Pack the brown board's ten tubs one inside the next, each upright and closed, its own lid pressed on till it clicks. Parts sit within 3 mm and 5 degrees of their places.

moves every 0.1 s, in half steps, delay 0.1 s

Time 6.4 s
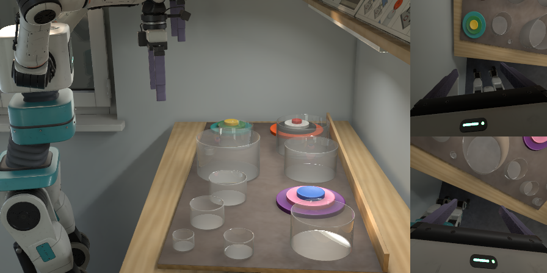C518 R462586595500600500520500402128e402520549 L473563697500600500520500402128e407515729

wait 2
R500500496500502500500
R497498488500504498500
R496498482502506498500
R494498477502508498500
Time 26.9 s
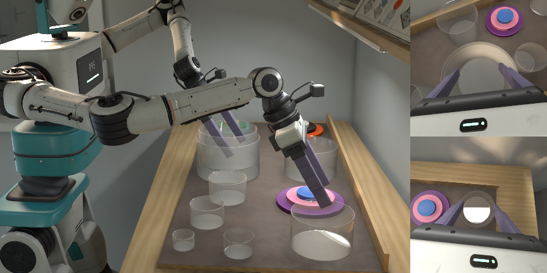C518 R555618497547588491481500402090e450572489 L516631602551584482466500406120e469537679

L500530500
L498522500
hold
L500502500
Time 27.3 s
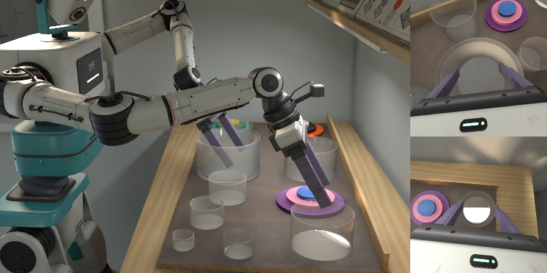C518 R555618497547588491481500402090e450572489 L516637602551584482466500406120e471542678

hold
L500500500500500500497
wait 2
L500500500500500500509
hold
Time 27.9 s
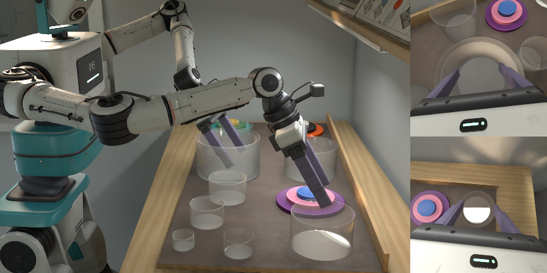C518 R555618497547588491481500402090e450572489 L516637602551584482466500406117e471542678

hold
L500500500500500500491
hold
hold
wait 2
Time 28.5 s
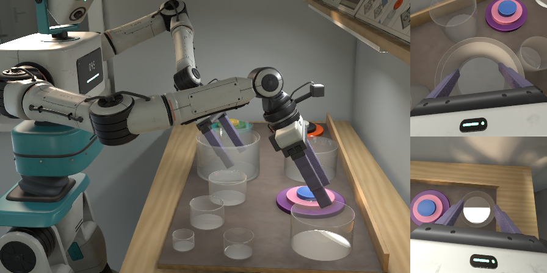C518 R555618497547588491481500402090e450572489 L516637602552584482466500406111e471542678

hold
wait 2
L500478500
L500452500
L500428500e475456512
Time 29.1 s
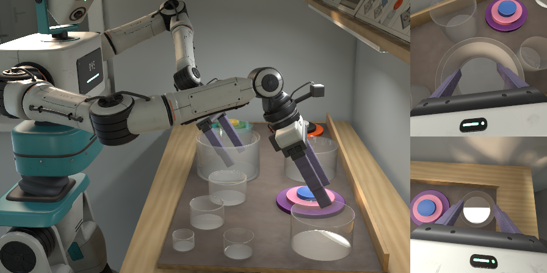C518 R555618497547588491481500402090e450572489 L516635602552584482466500406108e470541678

L504416500e471452511
L524416498e477462506
L550428497500498500500
L576450493500496500500
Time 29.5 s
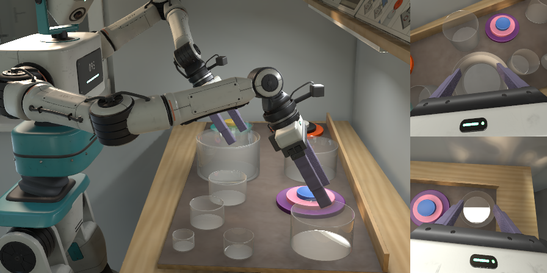C518 R555618497547588491481500402090e450572489 L518618602552584482466500406108e465532681

L594472491500496500500
L602486490500496500500
L603490490500496500500
L603494490500496498500
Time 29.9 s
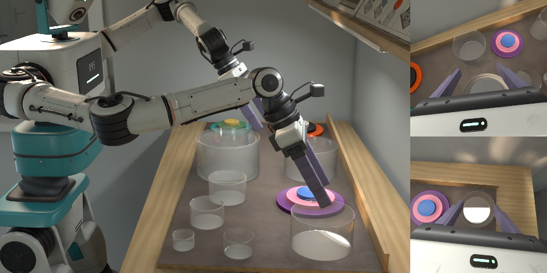C518 R555618497547588491481500402090e450572489 L537610600551584483469500405108e468534675

L604500492500496498500
L600506492500496498500
L592512491500496498500
L566526494
